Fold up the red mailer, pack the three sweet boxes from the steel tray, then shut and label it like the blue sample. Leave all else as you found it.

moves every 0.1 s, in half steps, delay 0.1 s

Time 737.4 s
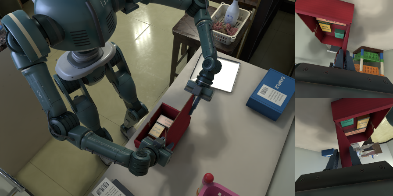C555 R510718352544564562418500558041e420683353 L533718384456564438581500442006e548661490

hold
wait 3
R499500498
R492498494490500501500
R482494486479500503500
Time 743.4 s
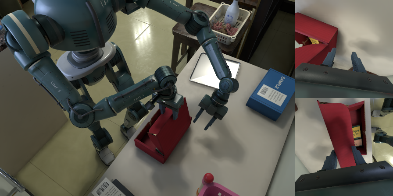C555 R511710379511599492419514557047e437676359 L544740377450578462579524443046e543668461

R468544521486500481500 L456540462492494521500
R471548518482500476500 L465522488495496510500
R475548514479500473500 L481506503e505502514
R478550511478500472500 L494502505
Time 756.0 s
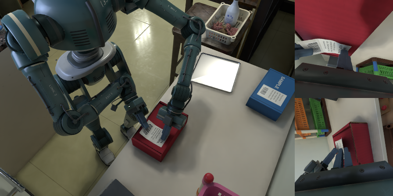C555 R489732377545554429452582532013e423684356 L506735364467580450583500445000e542670461

hold
R503500497
hold
hold
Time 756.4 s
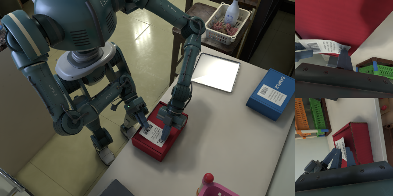C555 R489732377545554429452582531014e423684356 L506735364467580450583500445000e542670461

R495500507
R486500520
R484492527
R486480523
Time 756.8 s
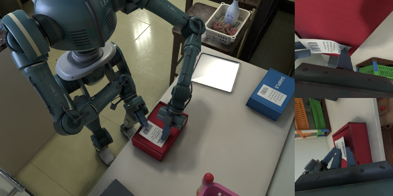C555 R487732380545554429452582532014e423685357 L506735364467580450583500445000e542670461

R500476506501500502500
R523480480504500505500
R542488460505500506500
R551500452507500508500e515472481
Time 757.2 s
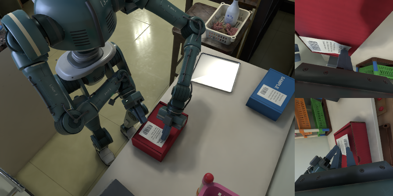C555 R489727379544556430451581533014e424683355 L506735364467580450583500445000e542670461

R547512456505500509500
R538522464
R521528479503500503500
R505528493
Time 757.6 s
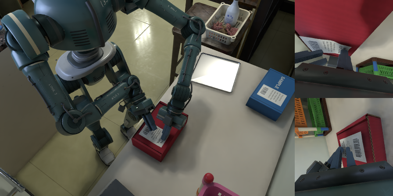C555 R498730371542560431447577535014e426680354 L506735364467580450583500445000e542670461

R488520508
R475512517
R465514523
R465516523
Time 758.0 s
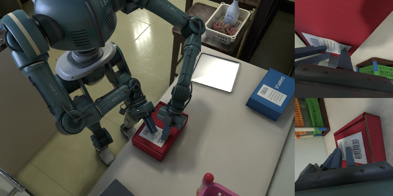C555 R496733372542559431447578535012e425682355 L506735364467580450583500445000e542670461

R473516518
hold
R488506508
R488490508
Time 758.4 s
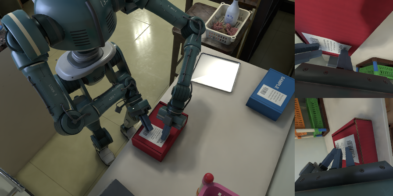C555 R493733375543558431448579534011e424683355 L506735364467580450583500445000e542670461

R491478505
R499466498
R500474497
hold
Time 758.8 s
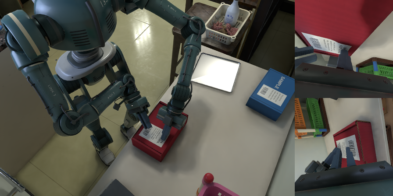C555 R491728375542560432447577535014e424682354 L506735364467580450583500445000e542670461

hold
hold
hold
R484488490500500500531 L501498502502500499540
R462474481e474482467 L500480503502500499540e511482501
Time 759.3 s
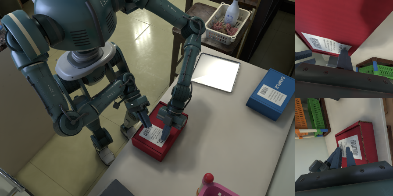C555 R491727375541560432446577535014e423681353 L506735364467580450583500445000e542670461

R438458469 L498456515502498499540
R426450464 L494442535500500500534
R437456470 L489448557
R457470479 L486456571500500500500
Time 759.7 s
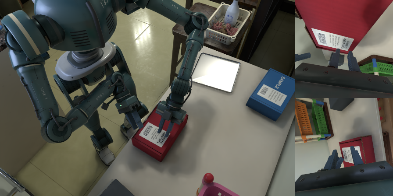C555 R477718368542560432447577535045e412676343 L505726369468581451583500445033e547664468

R478484487 L485460577
L486464571
L489474555
L492484536
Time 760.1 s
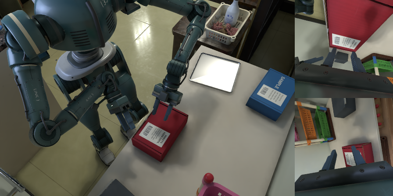C555 R473715366542560432447577535045e409674341 L502718383468581450584499445045e549661479

L495492518
hold
hold
hold
